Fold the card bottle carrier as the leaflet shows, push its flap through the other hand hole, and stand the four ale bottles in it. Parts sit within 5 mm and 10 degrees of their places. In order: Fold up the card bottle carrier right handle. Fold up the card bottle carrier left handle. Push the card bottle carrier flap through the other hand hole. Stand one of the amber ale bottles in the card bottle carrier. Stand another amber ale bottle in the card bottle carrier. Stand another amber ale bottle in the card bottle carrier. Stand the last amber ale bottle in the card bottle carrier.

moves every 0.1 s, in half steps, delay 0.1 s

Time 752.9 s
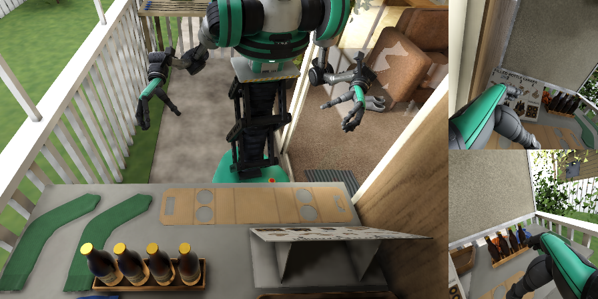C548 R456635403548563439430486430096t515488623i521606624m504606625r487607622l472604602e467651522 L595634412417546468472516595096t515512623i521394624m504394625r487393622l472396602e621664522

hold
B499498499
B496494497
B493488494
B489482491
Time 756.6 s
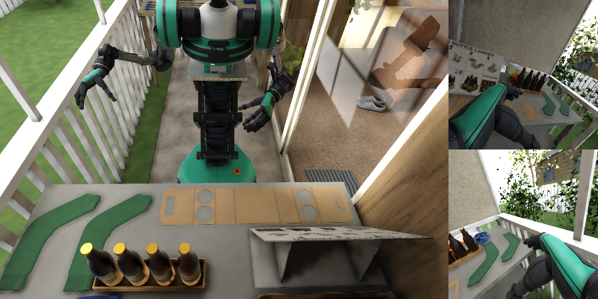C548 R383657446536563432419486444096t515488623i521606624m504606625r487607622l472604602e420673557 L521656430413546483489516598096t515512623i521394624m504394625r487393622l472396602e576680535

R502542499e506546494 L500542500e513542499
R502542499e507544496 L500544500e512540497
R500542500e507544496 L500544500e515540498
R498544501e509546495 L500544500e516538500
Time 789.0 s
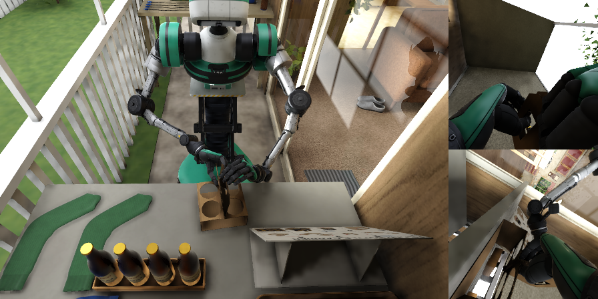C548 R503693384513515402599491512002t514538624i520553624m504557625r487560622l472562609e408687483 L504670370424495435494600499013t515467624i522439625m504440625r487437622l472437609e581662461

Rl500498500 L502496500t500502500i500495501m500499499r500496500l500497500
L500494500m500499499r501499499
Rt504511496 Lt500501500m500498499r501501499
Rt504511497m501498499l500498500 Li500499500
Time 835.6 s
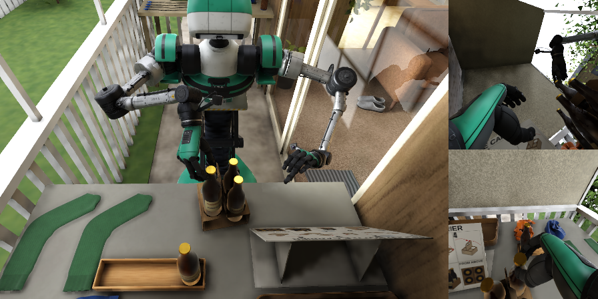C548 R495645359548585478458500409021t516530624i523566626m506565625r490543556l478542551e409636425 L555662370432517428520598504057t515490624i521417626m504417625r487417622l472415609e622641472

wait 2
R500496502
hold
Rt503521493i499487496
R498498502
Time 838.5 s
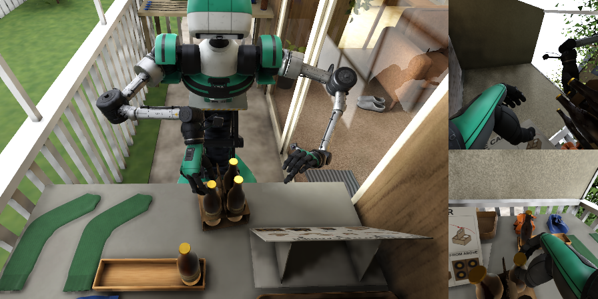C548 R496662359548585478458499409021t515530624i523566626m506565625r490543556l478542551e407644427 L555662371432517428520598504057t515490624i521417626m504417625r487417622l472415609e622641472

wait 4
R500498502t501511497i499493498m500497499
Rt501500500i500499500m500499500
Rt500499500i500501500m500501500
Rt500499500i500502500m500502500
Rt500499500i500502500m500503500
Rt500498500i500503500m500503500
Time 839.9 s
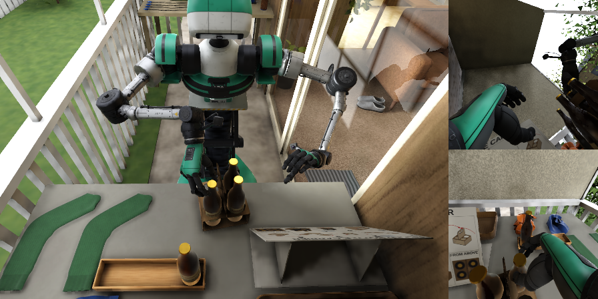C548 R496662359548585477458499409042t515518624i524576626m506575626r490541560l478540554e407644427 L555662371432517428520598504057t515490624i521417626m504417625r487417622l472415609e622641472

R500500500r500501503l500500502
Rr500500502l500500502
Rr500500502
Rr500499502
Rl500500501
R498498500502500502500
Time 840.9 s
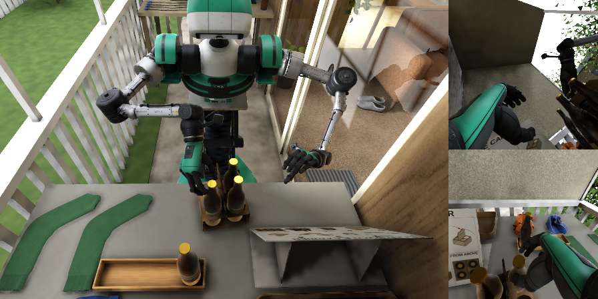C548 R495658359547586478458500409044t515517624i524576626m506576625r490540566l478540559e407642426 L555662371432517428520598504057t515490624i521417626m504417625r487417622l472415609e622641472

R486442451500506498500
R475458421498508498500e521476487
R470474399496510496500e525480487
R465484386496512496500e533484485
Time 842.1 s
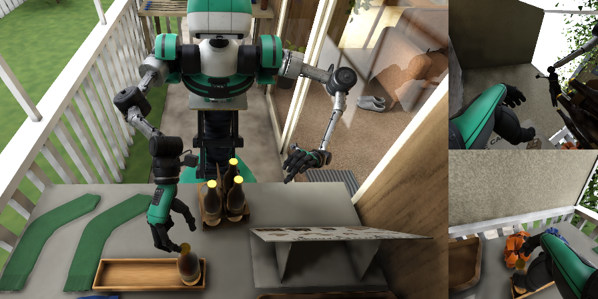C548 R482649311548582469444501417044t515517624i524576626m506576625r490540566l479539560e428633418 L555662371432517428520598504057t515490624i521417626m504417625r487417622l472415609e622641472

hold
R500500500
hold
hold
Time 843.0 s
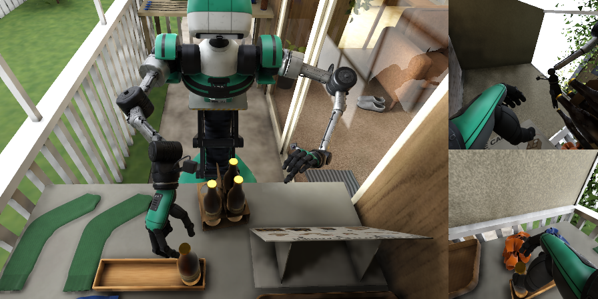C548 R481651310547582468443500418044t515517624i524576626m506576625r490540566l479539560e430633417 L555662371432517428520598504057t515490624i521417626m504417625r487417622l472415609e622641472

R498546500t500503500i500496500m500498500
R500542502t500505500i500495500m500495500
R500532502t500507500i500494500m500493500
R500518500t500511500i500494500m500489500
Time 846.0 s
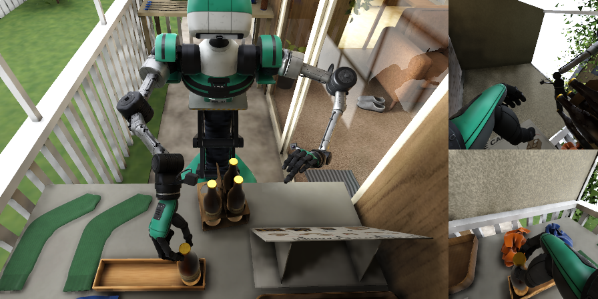C548 R481661310547582468443500418021t516529624i524566625m507565625r490542556l478542551e428639418 L555662371432517428520598504057t515490624i521417626m504417625r487417622l472415609e622641472

R500452506t502519494i499490497
R497432518t504521493i499489497m500490496e484470501
R490426544498498500500t504522492i499488496m500489495
R483440569500494502500
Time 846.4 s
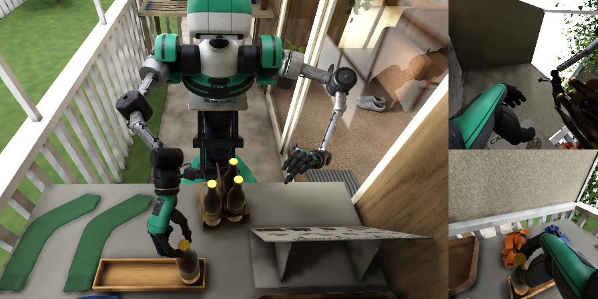C548 R481655311547582468443500418021t514529624i524565626m506565625r490543556l478542551e427636418 L555662370432517428520598504057t515490624i521417626m504417625r487417622l472415609e622641472

R478454589500492502500
R478466601500492502500
R478468607502492500500e418502537
R482470609502492500500e426498539
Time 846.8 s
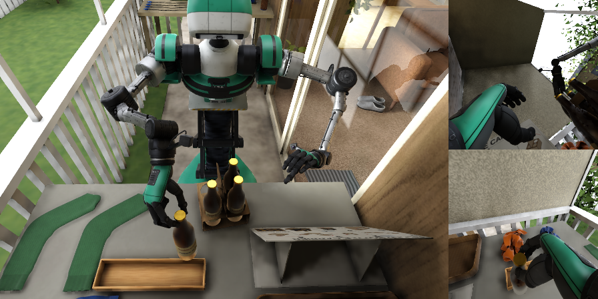C548 R477646327547582469446499416021t514529624i524565625m506564625r490543556l478542551e413636423 L555662370432517428520598504057t515490624i521417626m504417625r487417622l472415609e622641472

R485470609502490502500e434496539
R490474610502490502500t505522493e444496538
R491474610502492502500e448494538
R494476608502492502500e454492536
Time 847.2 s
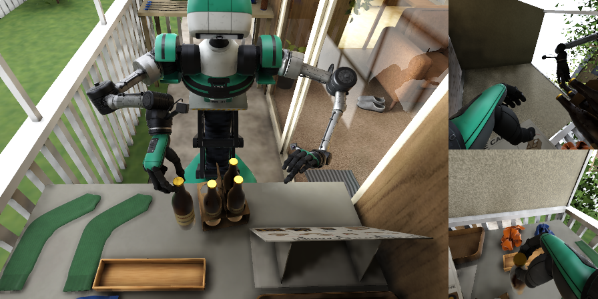C548 R474641349548583472451499413021t514529624i524565625m507564625r490543556l478542551e399636431 L555662371432517428520598504057t515490624i521417626m504417625r487417622l472415609e622641472

R500478600502492502500e463492530
R510482589504492502500e477492519
R527486565504492500500
R542488544502492500500
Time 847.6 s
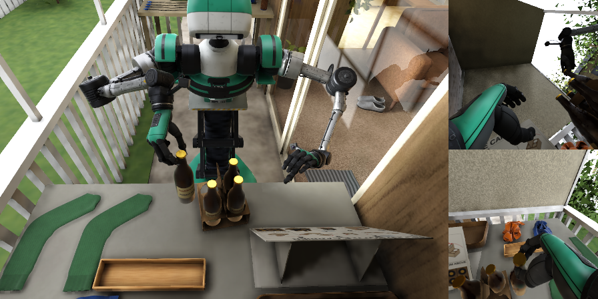C548 R474638369548584475455499411021t515529624i524565625m506564625r490543556l478542551e392635437 L555662371432517429520598504057t515490624i521417626m504417625r487417622l472415609e622641472

R555494526
R559496516500496502500
R554500512502496502500
R542502510502496500500
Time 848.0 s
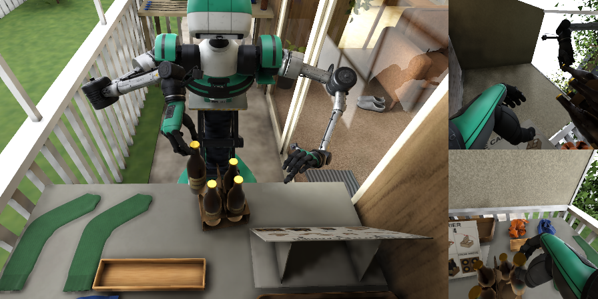C548 R484637375548585478459499409021t515529624i524565625m507564625r490543556l478542551e397634432 L555662371432517428520598504057t515490624i521417626m504417625r487417622l472415609e622641472

R526508507
R514512505
R506510504
R504504502
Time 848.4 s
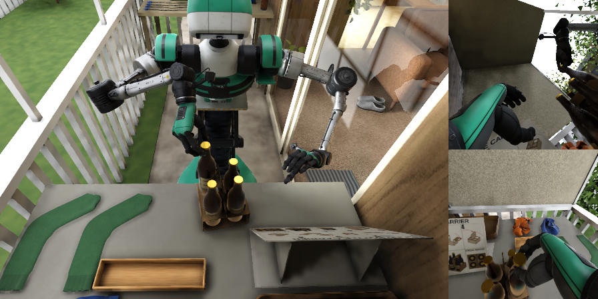C548 R490639377549585479460500408021t515529624i524565625m507564625r490543556l478542551e401634429 L555662371432517428520598504057t515490624i521417626m504417625r487417622l472415609e622641472

R502500502
hold
hold
hold
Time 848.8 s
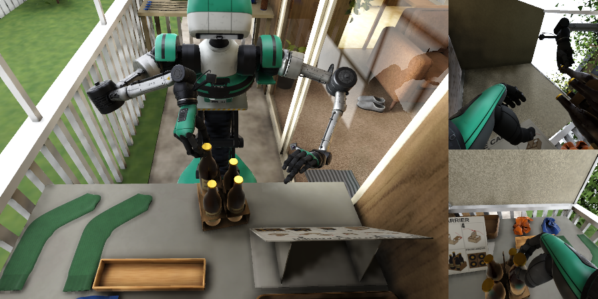C548 R491641377549585479460500408021t515529624i524565625m507564625r490543556l478542551e401635429 L555662371432517428520598504057t515490624i521417626m504417625r487417622l472415609e622641472

hold
Rt505522493
hold
R500494504
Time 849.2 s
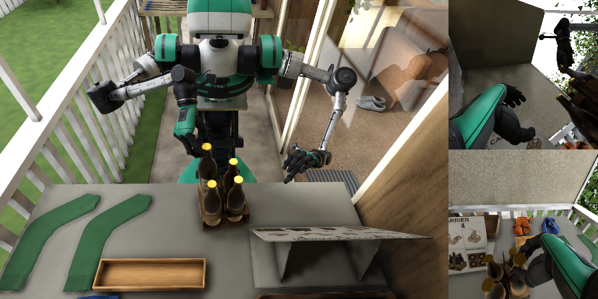C548 R491641377549585479460500408021t515529624i524565625m507564625r490543556l478542551e401635429 L555662371432517428520598504057t515490624i521417626m504417625r487417622l472415609e622641472

hold
hold
hold
hold
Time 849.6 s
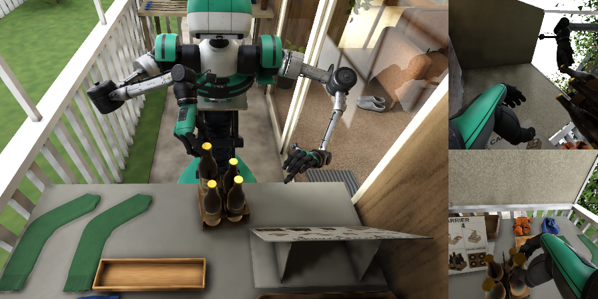C548 R491640377549585479460500408021t516529624i524565625m506564625r490543556l478542551e401635429 L555662371432517428520598504057t515490624i521417626m504417625r487417622l472415609e622641472

R500500500
R500502500
R500506500
R500506502
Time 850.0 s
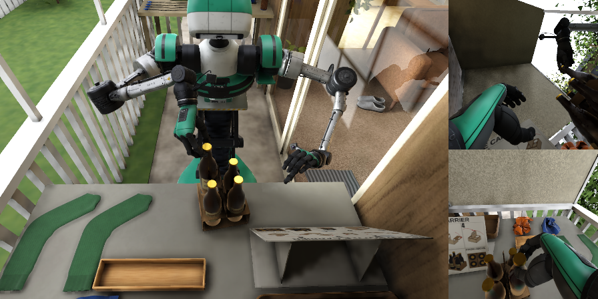C548 R491641377549585479460500408021t516529624i524565625m506564625r490543556l478542551e401635429 L555662371432517428520598504057t515490624i521417626m504417625r487417622l472415609e622641472

R500508502
R500506502e494498504
R500506500
R500506502
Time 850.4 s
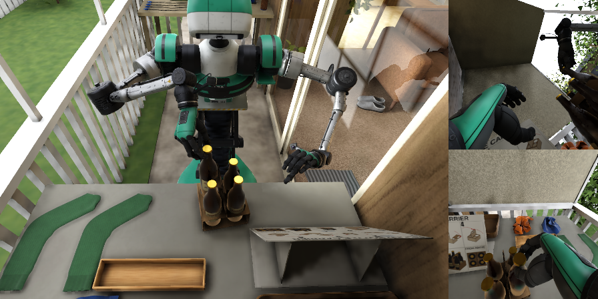C548 R491643377549585479460500408021t516529624i524565625m506564625r490543556l478542551e401636429 L555662371432517428520598504057t515490624i521417626m504417625r487417622l472415609e622641472

R500506502
R498506502
R498504500
R498502502
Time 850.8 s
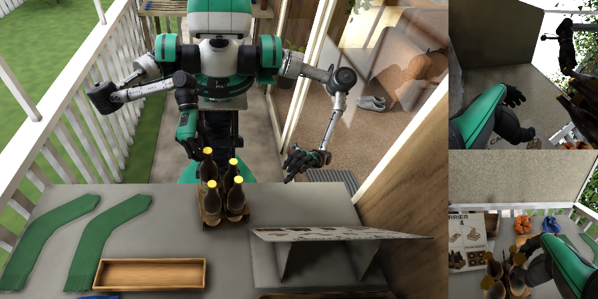C548 R491645377549585479460500408021t516529624i524565625m506564625r490543556l478542551e400637430 L555662371432517428520598504057t515490624i521417626m504417625r487417622l472415609e622641472

R500500502
hold
hold
hold
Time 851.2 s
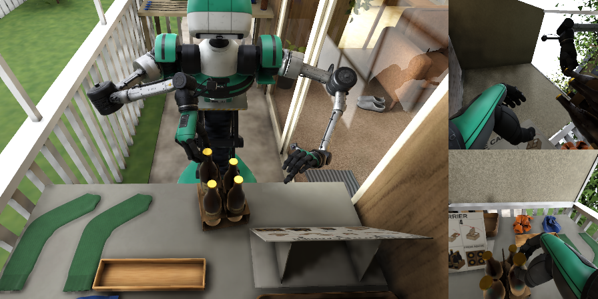C548 R491646377549585479460500408021t516529624i524565625m506564625r490543556l478542551e400637430 L555662371432517428520598504057t515490624i521417626m504417625r487417622l472415609e622641472

R500512502
R500530502500500502500
R500550502500500504500
R500558500
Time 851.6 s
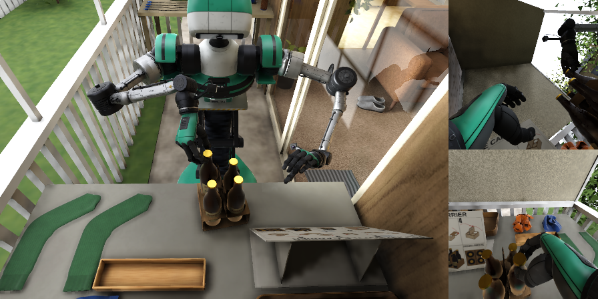C548 R491649377548585479460500408021t516529624i524565625m506564625r490543556l478542551e400638430 L555662371432517428520598504057t515490624i521417626m504417625r487417622l472415609e622641472

R498556500500500502500
R498546502e494514508
R498528502500500502500e496506504
R500516502e498504502
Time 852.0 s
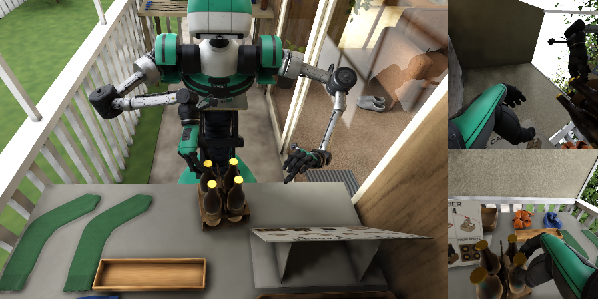C548 R491662377547586479460500408021t516529624i524565625m506564625r490543556l478542551e398643432 L555662370432517428520598504057t515490624i521417626m504417625r487417622l472415609e622641472

R500504502e500502500
hold
Rt502523492m499491497
hold
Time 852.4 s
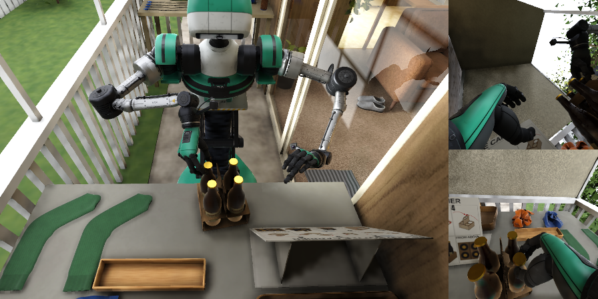C548 R491663377546586479461499408021t517529624i524565625m506564625r490543556l478542551e398643432 L555662371432517428520598504057t515490624i521417626m504417625r487417622l472415609e622642472

hold
R500498500500500500500
hold
R500498500
hold
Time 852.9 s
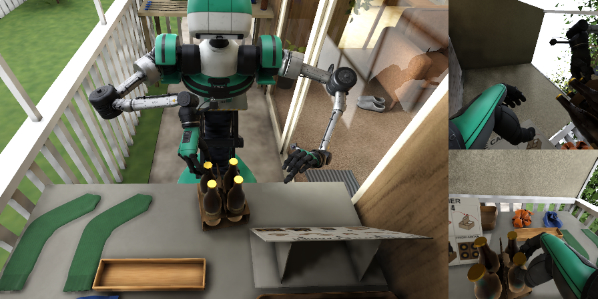C548 R491663377546586479461499408021t517529624i524565625m506564625r490543556l478542551e398643432 L555662371432517428520598504057t515490624i521417626m504417625r487417622l472415609e622642472

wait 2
R500496500
hold
R500500500t501516495i498492497m500493497
Rt500505499i499498499m500498499
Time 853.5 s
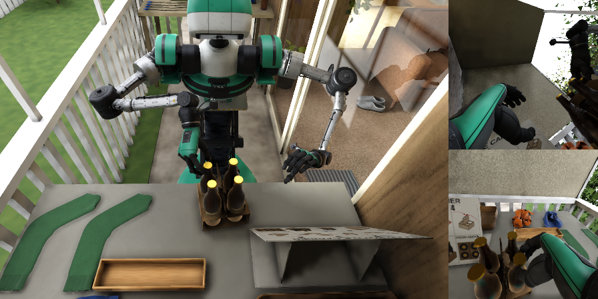C548 R491663377546586479461499408021t516529624i524566625m506564625r490543556l478542551e398643432 L555662371432517428520598504057t515490624i521417626m504417625r487417622l472415609e622642472

Rt500499500i500501500m500501500
Rt500499500m500502500
Rt500498500i500502500m500502500
Rt500498500i500502500m500503500
Rt500494500i500506500m500506500r500499502l500499502
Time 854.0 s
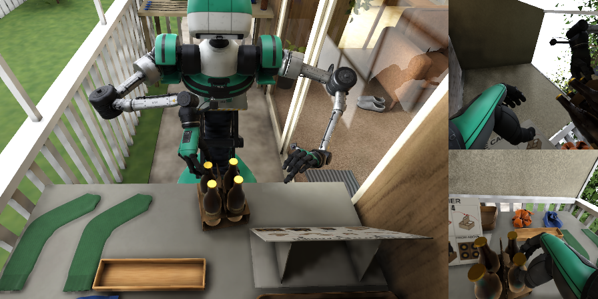C548 R491663377546586479461499408025t516526625i524567625m506565625r490543556l478542551e398643432 L555662371432517428520598504057t515490624i521417626m504417625r487417622l472415609e622642472

Rt500490499i500508500m500510500r500498504l501498503
Rt499492500r500499503l501498505
Rt499496500r500499506l500500504
Rl500500502
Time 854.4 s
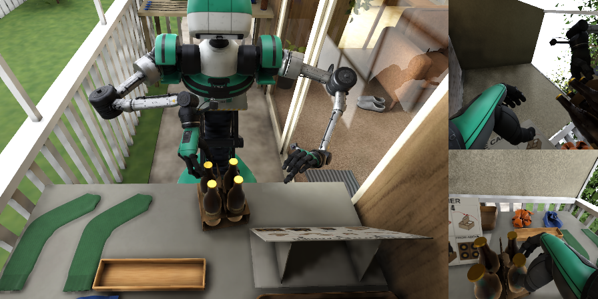C548 R491663377546586479461499408042t516518624i524575625m506575625r490541559l479540554e398643432 L555662371432517428520598504057t515490624i521417626m504417625r487417622l472415609e622642472

Rt500501500r500500503l500500502
Rr500500502
Rr500500502l500500502
hold
R500494500l501500501
R500486500r500499501
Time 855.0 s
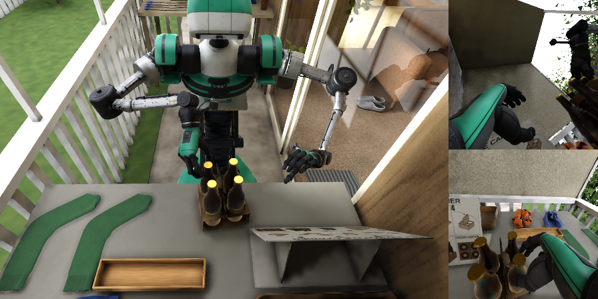C548 R491663377546586479461499408044t515517624i524576625m506576625r490541565l478540559e398643432 L555662371432517428520598504057t515490624i521417626m504417625r487417622l472415609e622642472

R500462500
R498440504l500499501
R490430510
R475438519
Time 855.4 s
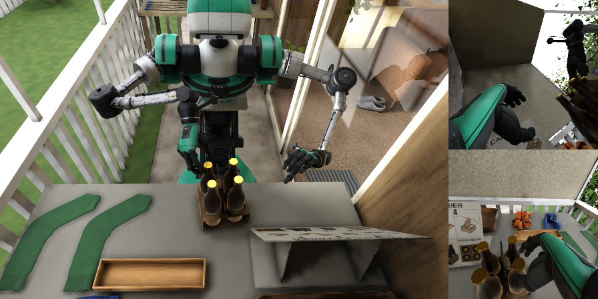C548 R491654377546586479460499408044t515517624i524576625m506576625r490540566l479539559e399640431 L555662371432517428520598504057t515490624i521417626m504417625r487417622l472415609e622642472

R454458536
R436476549e440484550
R426488557
R422490559
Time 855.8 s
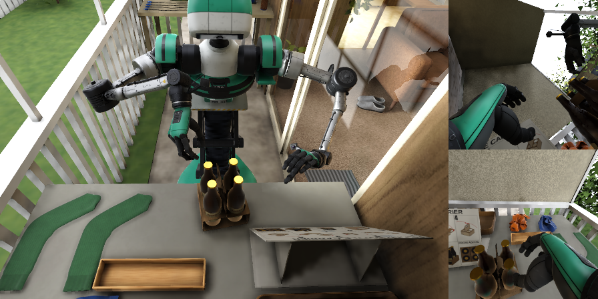C548 R483647383546586479460499408044t515517624i524576625m506576625r490540566l478539560e393637436 L555662371432517428520598504057t515490624i521417626m504417625r487417622l472415609e622642472

R424492559
R430494555
R446496542
R463496527
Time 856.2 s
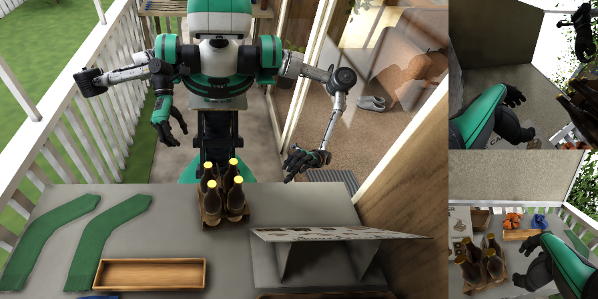C548 R466645396546586479460499408044t515517624i524576625m506576625r490540566l478539560e377634457 L555662371432517428520598504057t515490624i521417626m504417625r487417622l472415609e622642472

R482496511
R494498504502500500500
hold
hold
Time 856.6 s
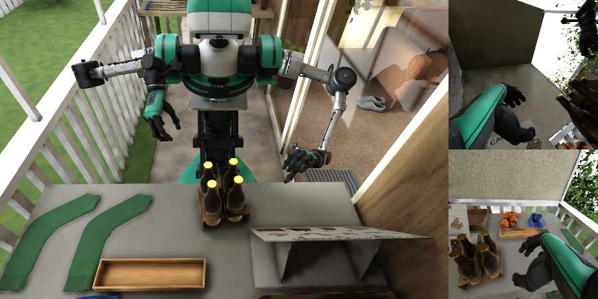C548 R463645398546586480460500408044t515517624i524576625m506576625r490540566l478539560e375633460 L555662371432517428520598504057t515490624i521417626m504417625r487417622l472415609e622642472

hold
hold
R500500500
hold
R500502500
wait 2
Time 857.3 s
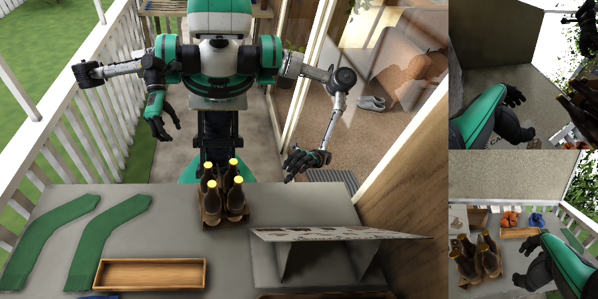C548 R463645398546586480460500408044t515517624i524576625m506576625r490540566l478539560e375633460 L555662371432517428520598504057t515490624i521417626m504417625r487417622l472415609e622642472

hold
hold
hold
hold
